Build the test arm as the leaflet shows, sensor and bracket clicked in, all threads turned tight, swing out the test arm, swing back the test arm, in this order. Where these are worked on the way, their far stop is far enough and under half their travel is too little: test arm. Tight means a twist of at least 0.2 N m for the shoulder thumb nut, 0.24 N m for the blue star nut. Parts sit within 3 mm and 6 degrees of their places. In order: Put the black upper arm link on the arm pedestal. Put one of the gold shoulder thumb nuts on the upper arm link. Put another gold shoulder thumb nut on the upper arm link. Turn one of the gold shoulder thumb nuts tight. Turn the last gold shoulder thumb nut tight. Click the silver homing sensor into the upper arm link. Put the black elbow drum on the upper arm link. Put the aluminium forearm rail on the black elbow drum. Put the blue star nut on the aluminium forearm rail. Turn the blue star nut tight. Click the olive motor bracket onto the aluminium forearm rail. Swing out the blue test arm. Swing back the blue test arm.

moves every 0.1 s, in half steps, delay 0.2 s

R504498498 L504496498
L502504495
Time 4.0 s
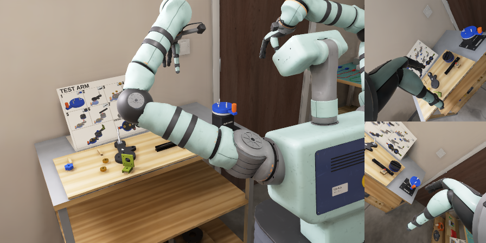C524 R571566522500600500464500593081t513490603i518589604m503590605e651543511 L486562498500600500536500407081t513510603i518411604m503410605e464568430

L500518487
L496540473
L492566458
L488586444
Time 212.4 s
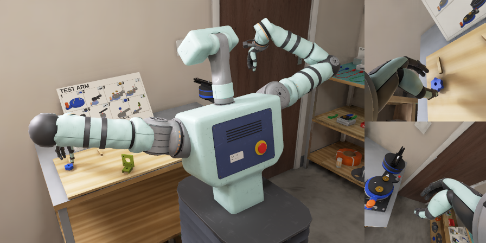C524 R571591588499600501492499600032t513517604i520561605m505562605e637583551 L374656521500600500582500443045t512489605i520431606m506431605e402585438

hold
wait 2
L499496498
hold
hold
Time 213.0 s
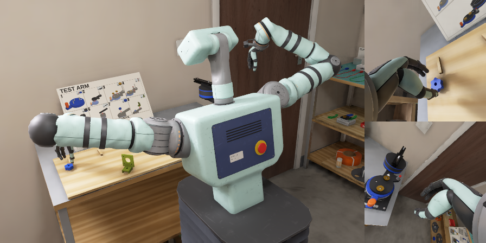C524 R571591588500600500492500600032t513517604i520561605m505562605e637583551 L374656521500600500582500443045t512489605i520431606m506431605e402585438

hold
L501506497499498498500
L501516497
L502528499
L504534498
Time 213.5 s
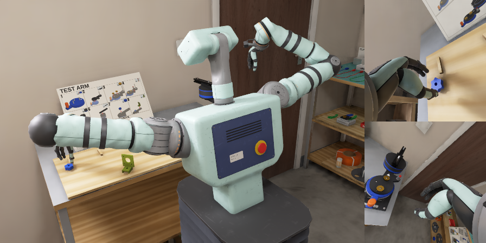C524 R571591588500600500492500600032t513517604i520561605m505562605e637583551 L374658521500600500583499444045t512489605i520431606m506431605e401586438

L504528498500498500500
L502516499e497500512
L502506499e498496510
hold
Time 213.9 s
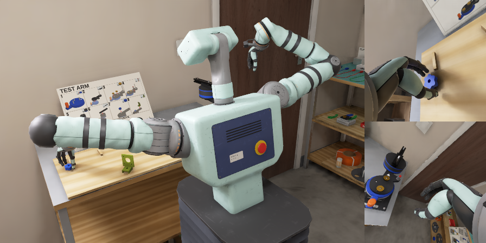C524 R571591588500600500492500600032t513517604i520561605m505562605e637583551 L374664521501600499583499445045t512489605i520431606m506431605e400587441

L501498497
hold
hold
hold
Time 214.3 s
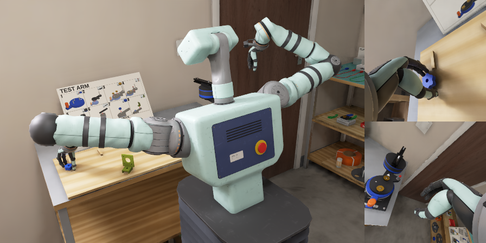C524 R571591588500600500492500600032t513517604i520561605m505562605e638583551 L374665521501600500583499445045t512489605i520431606m506431605e400587441

Lt500495500i500505500m500505500
hold
Lt500495500i500505500m500505500
Lt500495500i500506500m500505500
Lt500494500i500506500m500505500
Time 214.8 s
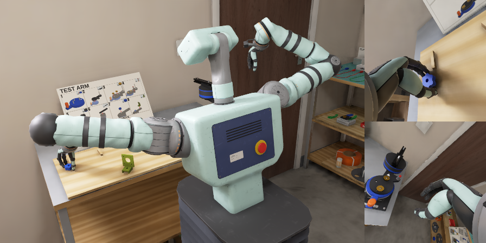C524 R571591588500600500492500600032t513517604i520561605m505562605e638583551 L374665521501600500583499445036t512485605i520436606m505436605e400587441

Lt500494500i500506500m500505500
Lt500493500i500506500m500506500
Lt501495498i499503499m500502499
Lt501489497i499505498m500504498
Lt502482495i499507498m499506497
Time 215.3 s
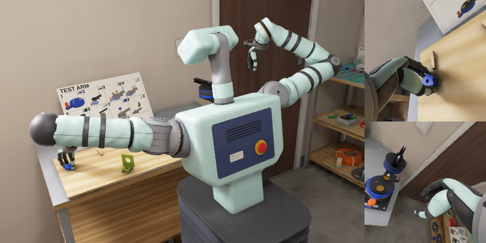C524 R571591588500600500492500600032t513517604i520561605m505562605e638583551 L374664521500600500583499445027t512481606i520442606m506441606e400587441

L501492497t502481495i499509498m499507497
L501484497m500508498
L502466499t501483495
L502442499
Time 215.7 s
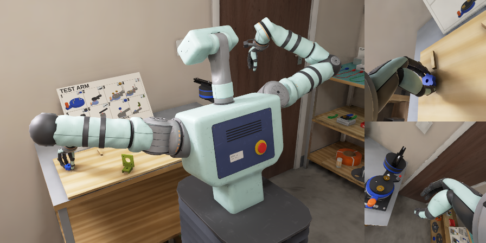C524 R571591588500600500492500600032t513517604i520561605m505562605e638583551 L374664521501600499583499445025t513479605i520442605m505441605e401586441

L502416499
L501398497
L499388498
L500384500
